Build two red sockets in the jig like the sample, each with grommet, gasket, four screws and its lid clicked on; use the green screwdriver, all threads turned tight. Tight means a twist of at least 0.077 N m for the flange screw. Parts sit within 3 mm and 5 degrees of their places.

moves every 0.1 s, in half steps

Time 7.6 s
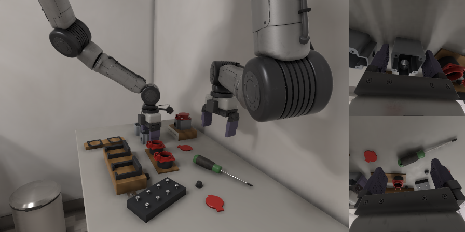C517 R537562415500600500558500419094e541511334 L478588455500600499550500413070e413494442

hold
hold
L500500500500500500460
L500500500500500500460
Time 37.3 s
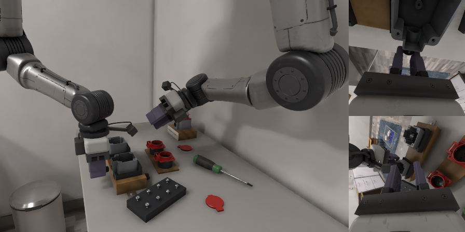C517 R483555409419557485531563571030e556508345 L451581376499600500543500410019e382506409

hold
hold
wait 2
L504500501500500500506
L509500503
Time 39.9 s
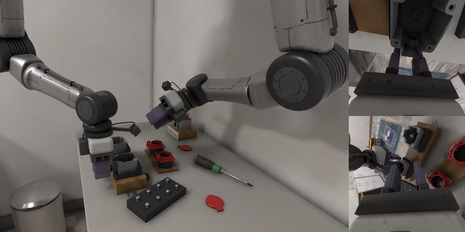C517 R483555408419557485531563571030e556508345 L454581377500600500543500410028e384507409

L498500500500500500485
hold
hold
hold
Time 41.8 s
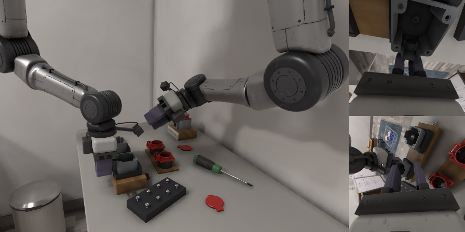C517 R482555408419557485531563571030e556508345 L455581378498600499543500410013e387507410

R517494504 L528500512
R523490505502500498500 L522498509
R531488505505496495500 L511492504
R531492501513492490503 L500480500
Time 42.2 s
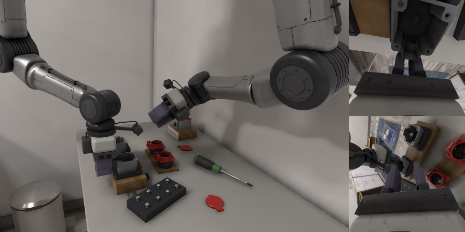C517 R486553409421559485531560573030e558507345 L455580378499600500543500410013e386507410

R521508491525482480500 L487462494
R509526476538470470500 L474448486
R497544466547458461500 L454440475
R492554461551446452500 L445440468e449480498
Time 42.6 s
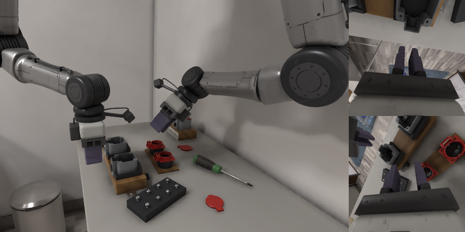C517 R488558404437576487524535590033e562506344 L450571375500600500543500410013e378505410

R490558461549438448500 L438450463e446478494
R490556461542436445500 L436464463e448480490
R490558461534434446500 L449478469
R492556463527436449500 L466488479
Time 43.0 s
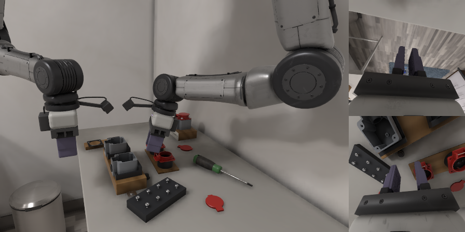C517 R485572395479598495480501598033e558507347 L437562367500600500543500410013e368501408

R498556474518448457500 L484494490
R497554482511464468500
R499542490505480481500
R499528494501492492500
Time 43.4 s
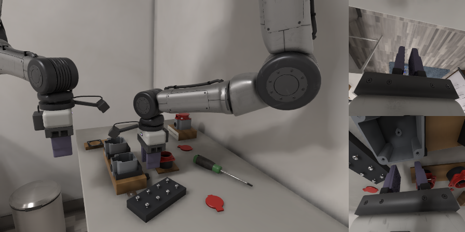C517 R485582391500600500457500590033e552510351 L436562367500600500543500410013e366500407

R502516498500498498500
R500506500
hold
hold
R500506500
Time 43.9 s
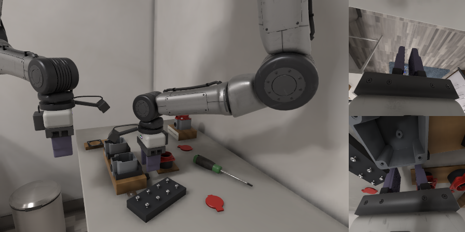C517 R485583391500600500457500590033e551510352 L436562367500600500543500410013e367500407

R502514500
R500524500
R500530500
R500528500
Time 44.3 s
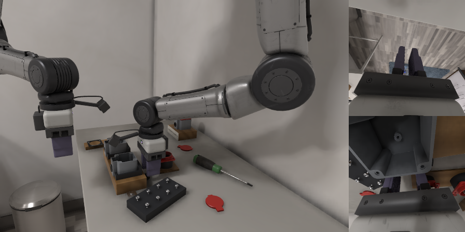C517 R485588391500600500457500590033e549510352 L436562367500600500543500410013e367500407

R500520500
hold
hold
R502504500502500500467
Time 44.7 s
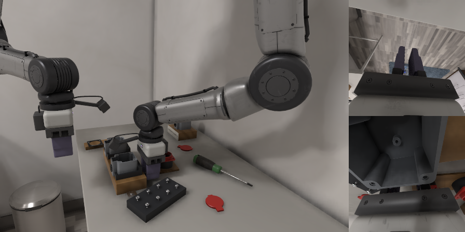C517 R485590391500600500457500590033e549510352 L436562367500600500543500410013e367500407

hold
R502504500500500498500
hold
hold
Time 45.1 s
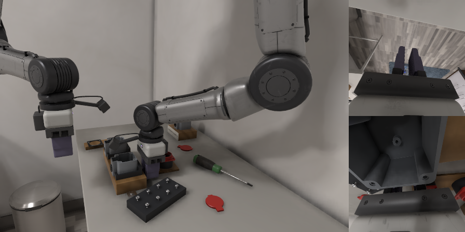C517 R485590391499600499457500590019e549510352 L436562367500600500543500410013e367500407

hold
hold
hold
hold
hold
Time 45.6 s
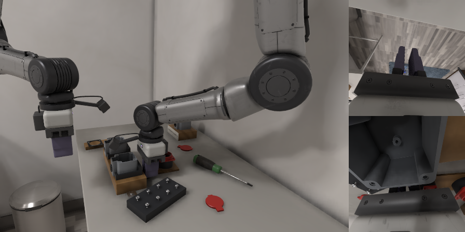C517 R485590391499600499457500590009e549510352 L436562367500600500543500410013e367500407

R502496500 L502498514501502496500
R502486500 L503496532502506490521
R500464500 L503492558505508481500
R500442502 L504488580506512473500
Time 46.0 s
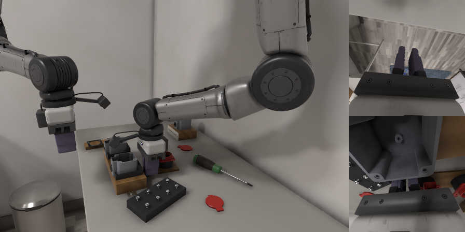C517 R485586391500600500457500590009e550510352 L436561373507600502540499408013e363497411

R497422505500498502500 L505484602507514467500e453438566
R490410512499494508500 L507482614510516462500e452428568
R473414524497488521500 L508480620512516460500
R457428539495478533500 L507480616512516462500
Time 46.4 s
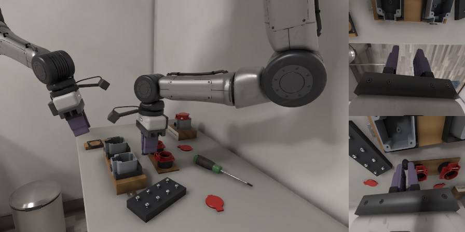C517 R482569394493600499453497588009e555508353 L438557396533594506529496404034e353483424

R436448556498468551500e505494546 L506480608513514464500
R420464571500462565500e496494555 L506482592513512468500
R411476578503458572500e487494563 L504488566511508476500
R411478582509460575500 L502492542506506487500
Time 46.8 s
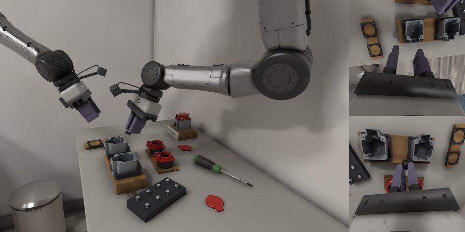C517 R467561407454588491437475573009e554507365 L439554415554584510520500402034e347472429

R419478577513468571500 L501496522503502493500
R431480567515474560500
R449486548513482545500
R468492531508490529500
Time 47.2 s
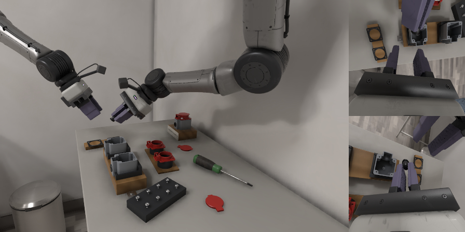C517 R452557421423563485442442557009e547506375 L439553418556582511519500402034e346471429

R486496514504496516500
hold
hold
hold
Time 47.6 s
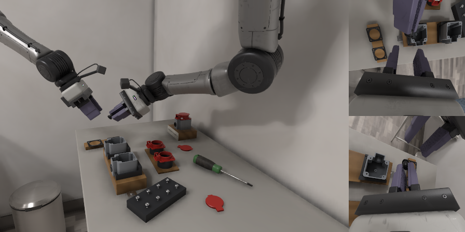C517 R450556422419557485445437555009e545507376 L439553418556582511519500402034e346471429

hold
hold
hold
R500502498
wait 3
L510506500
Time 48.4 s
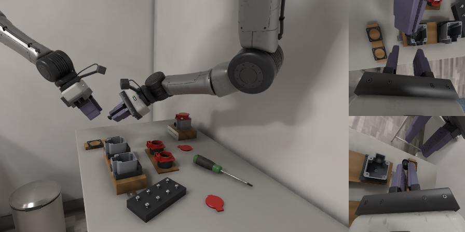C517 R450556422420558485445437555009e545507376 L439553418556582511519500402034e346471429

L521516503
L531524505
L533528507500502500500
L527526504
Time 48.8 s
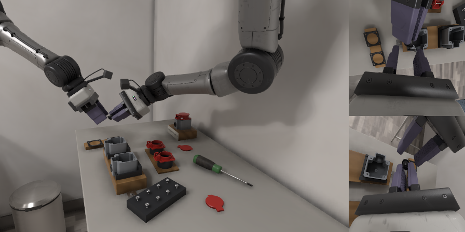C517 R450556422420558485445437555009e545507376 L444558419556582511519500402034e351476430

L516518502
L506508499
hold
hold
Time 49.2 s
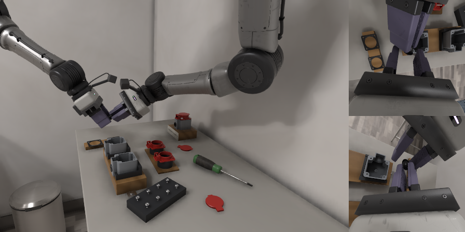C517 R450556422420558485445437555009e545507376 L446560419556582511518500402034e353478431

L500500500500500500496
hold
hold
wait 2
L500500500500500500496
